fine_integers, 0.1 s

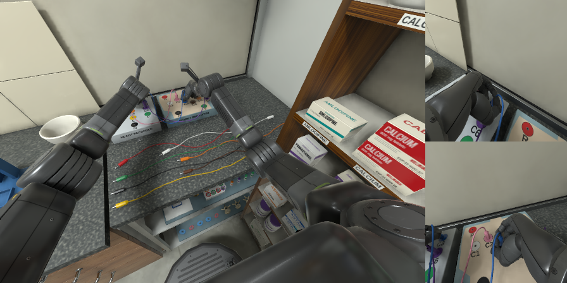R 712 -137 65, 31 61 -73, 89 -45 0, 0, tips 18 40 106, 20 49 107, 7 45 63, -10 43 56, -22 42 51. L 776 24 74, 55 -41 -72, -60 -80 0, 0, tips 19 -40 105, 20 -49 106, 6 -44 63, -10 -41 57, -22 -42 52. Base. Camera 78 -29 494, 60 -25 -76, -37 -93 1
71244,-13693,6500,-22281,-13696,-8791,0,1755,4031,10626,1972,4902,10744,655,4478,6304,-1001,4280,5586,-2187,4166,5075,77611,2418,7441,25758,-8643,10380,0,1919,-4015,10467,1984,-4920,10561,619,-4427,6323,-966,-4149,5697,-2175,-4151,5159,0,0,0

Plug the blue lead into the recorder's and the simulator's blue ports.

71351,-14074,5772,-22305,-13625,-8746,0,2153,6405,8840,2458,2845,8899,652,4428,6335,-995,4249,5587,-2143,4147,5099,77624,2518,5965,25866,-8582,10226,0,2019,-5815,9356,2333,-3270,9409,616,-4447,6330,-1019,-4232,5656,-2118,-4079,5212,0,0,0
